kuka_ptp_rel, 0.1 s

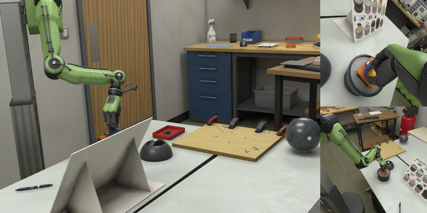R joints -5 31 85 -98 118, 307 -463 883, 0 3 -100, -51 -86 -2, 16, tips 13 30 124, 23 62 125, 6 60 125, -10 41 57. Torso joints 904. Base. Camera 134 -2298 1446, 20 95 -25, 97 -22 -5

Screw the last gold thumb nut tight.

PTP_REL {A1 2.29, A2 -0.82, A3 -2.88, A4 -2.71, A5 7.54}
GRIP(1.8)
SET_ring({ring_x 0.0, ring_y 1.2, ring_z -1.5})
